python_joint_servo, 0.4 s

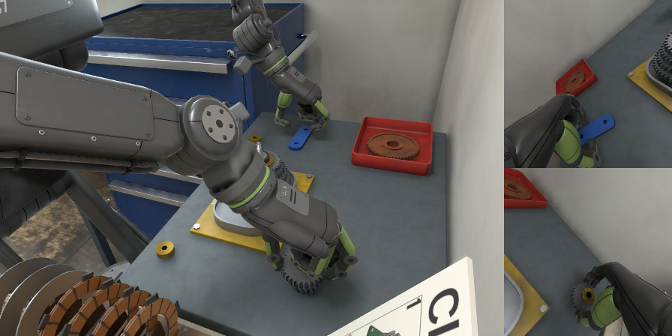R joints 86 28 -118 87 -134 40 -107, 566 -101 46, 0 0 -100, 96 27 -1, 49, tips 15 15 125, 25 79 125, 5 78 125, -10 40 59, -21 40 54. L joints 76 62 -114 114 23 -49 87, 447 268 23, 0 0 -100, -100 -1 0, 28, tips 16 -17 107, 16 -76 108, 6 -44 74, -10 -40 66, -22 -39 60. Torso joints 460. Base. Camera 653 -393 410, -37 73 -57, 91 40 -8
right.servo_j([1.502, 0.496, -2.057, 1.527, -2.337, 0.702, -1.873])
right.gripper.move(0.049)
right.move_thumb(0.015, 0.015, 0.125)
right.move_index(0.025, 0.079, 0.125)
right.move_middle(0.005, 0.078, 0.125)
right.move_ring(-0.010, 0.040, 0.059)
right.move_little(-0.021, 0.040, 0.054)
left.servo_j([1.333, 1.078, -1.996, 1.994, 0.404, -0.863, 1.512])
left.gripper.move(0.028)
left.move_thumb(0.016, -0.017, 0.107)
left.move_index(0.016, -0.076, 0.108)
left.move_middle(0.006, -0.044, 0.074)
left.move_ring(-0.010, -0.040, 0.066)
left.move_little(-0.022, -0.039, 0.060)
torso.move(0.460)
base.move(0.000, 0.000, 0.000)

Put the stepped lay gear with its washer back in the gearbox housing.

right.servo_j([1.574, 0.511, -2.052, 1.646, -2.323, 0.782, -1.827])
right.gripper.move(0.034)
right.move_thumb(0.018, 0.044, 0.118)
right.move_index(0.023, 0.063, 0.123)
right.move_middle(0.005, 0.063, 0.121)
right.move_ring(-0.010, 0.041, 0.057)
right.move_little(-0.021, 0.041, 0.051)
left.servo_j([1.329, 1.078, -1.996, 1.994, 0.397, -0.862, 1.517])
left.move_index(0.016, -0.077, 0.108)
left.move_middle(0.006, -0.043, 0.074)
left.move_little(-0.021, -0.040, 0.059)
torso.move(0.462)
